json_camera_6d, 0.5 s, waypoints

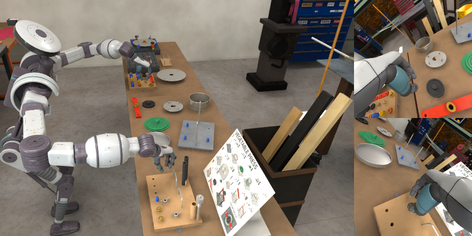R -64 249 1475, 5 83 55, 67 -44 60, 24, tips 21 36 153, 30 80 154, 6 81 154. L -243 -298 2137, -2 84 54, -95 15 -27, 16, tips 21 -40 153, 30 -76 154, 6 -77 154. Base. Camera 1107, 3 -84 -54
{"right": {"position": [-0.064, 0.249, 1.475], "rotation": [-0.743, -0.338, 0.578, 0.668, -0.440, 0.601], "gripper": 0.024, "thumb": [0.021, 0.036, 0.153], "index": [0.030, 0.080, 0.154], "middle": [0.006, 0.081, 0.154]}, "left": {"position": [-0.243, -0.298, 2.137], "rotation": [0.308, 0.517, -0.799, -0.951, 0.149, -0.271], "gripper": 0.016, "thumb": [0.021, -0.040, 0.153], "index": [0.030, -0.076, 0.154], "middle": [0.006, -0.077, 0.154]}, "base": [0.000, 0.000, 0.000]}

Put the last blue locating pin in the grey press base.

{"right": {"position": [-0.098, 0.344, 1.378], "rotation": [-0.914, -0.221, 0.340, 0.405, -0.531, 0.744], "gripper": 0.024, "thumb": [0.022, 0.035, 0.153], "index": [0.030, 0.080, 0.154], "middle": [0.006, 0.081, 0.154]}, "left": {"position": [-0.242, -0.298, 2.137], "rotation": [0.308, 0.517, -0.798, -0.951, 0.148, -0.271], "gripper": 0.016, "thumb": [0.022, -0.040, 0.153], "index": [0.030, -0.076, 0.154], "middle": [0.006, -0.077, 0.154]}, "base": [0.000, 0.000, 0.000]}
